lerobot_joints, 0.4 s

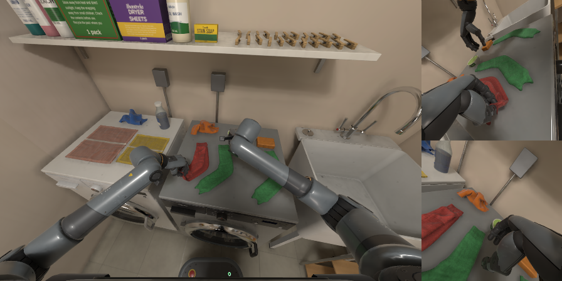R joints 31 36 -43 108 19 -79 54, 599 -108 958, 0 1 -100, 100 2 0, 37, tips 16 20 123, 26 74 125, 6 74 125, -15 74 121. L joints 7 47 -31 124 48 -60 -4, 478 138 895, 1 -2 -100, -63 77 -2, 0, tips 17 -45 120, 25 -59 125, 6 -57 124, -13 -52 121. Torso joints 721. Base. Head 0 46. Camera 131 0 1477, 70 0 -72, 0 -100 0
{"right_j1.pos": 31.3, "right_j2.pos": 36.0, "right_j3.pos": -42.7, "right_j4.pos": 108.0, "right_j5.pos": 19.3, "right_j6.pos": -79.2, "right_j7.pos": 54.1, "right_grip.pos": 39, "right_thumb_x.pos": 16.3, "right_thumb_y.pos": 20.0, "right_thumb_z.pos": 123.5, "right_index_x.pos": 26.0, "right_index_y.pos": 74.0, "right_index_z.pos": 124.5, "right_middle_x.pos": 5.6, "right_middle_y.pos": 73.9, "right_middle_z.pos": 124.9, "right_ring_x.pos": -15.0, "right_ring_y.pos": 74.1, "right_ring_z.pos": 121.4, "left_j1.pos": 7.1, "left_j2.pos": 47.4, "left_j3.pos": -30.5, "left_j4.pos": 123.6, "left_j5.pos": 47.5, "left_j6.pos": -60.4, "left_j7.pos": -4.5, "left_grip.pos": 0, "left_thumb_x.pos": 17.3, "left_thumb_y.pos": -45.0, "left_thumb_z.pos": 120.1, "left_index_x.pos": 24.5, "left_index_y.pos": -58.7, "left_index_z.pos": 124.7, "left_middle_x.pos": 5.6, "left_middle_y.pos": -56.7, "left_middle_z.pos": 124.3, "left_ring_x.pos": -13.0, "left_ring_y.pos": -52.4, "left_ring_z.pos": 120.8, "t1.pos": 720.9, "forward.pos": 0.0, "left.pos": 0.0, "turn_left.pos": 0.0, "pan.pos": 0.1, "tilt.pos": 45.8}

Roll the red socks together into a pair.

{"right_j1.pos": 31.3, "right_j2.pos": 36.0, "right_j3.pos": -42.6, "right_j4.pos": 107.9, "right_j5.pos": 19.4, "right_j6.pos": -79.1, "right_j7.pos": 54.0, "right_grip.pos": 39, "right_thumb_x.pos": 16.4, "right_thumb_y.pos": 20.4, "right_thumb_z.pos": 123.5, "right_index_x.pos": 25.7, "right_index_y.pos": 73.4, "right_index_z.pos": 124.5, "right_middle_x.pos": 5.6, "right_middle_y.pos": 73.3, "right_middle_z.pos": 124.9, "right_ring_x.pos": -14.7, "right_ring_y.pos": 73.6, "right_ring_z.pos": 121.4, "left_j1.pos": 10.3, "left_j2.pos": 46.5, "left_j3.pos": -32.2, "left_j4.pos": 122.8, "left_j5.pos": 46.5, "left_j6.pos": -64.5, "left_j7.pos": -1.9, "left_grip.pos": 0, "left_thumb_x.pos": 21.3, "left_thumb_y.pos": -68.3, "left_thumb_z.pos": 107.9, "left_index_x.pos": 22.6, "left_index_y.pos": -39.2, "left_index_z.pos": 116.3, "left_middle_x.pos": 5.6, "left_middle_y.pos": -47.3, "left_middle_z.pos": 120.0, "left_ring_x.pos": -13.1, "left_ring_y.pos": -52.0, "left_ring_z.pos": 120.8, "t1.pos": 720.9, "forward.pos": 0.0, "left.pos": 0.0, "turn_left.pos": 0.0, "pan.pos": 0.0, "tilt.pos": 45.8}
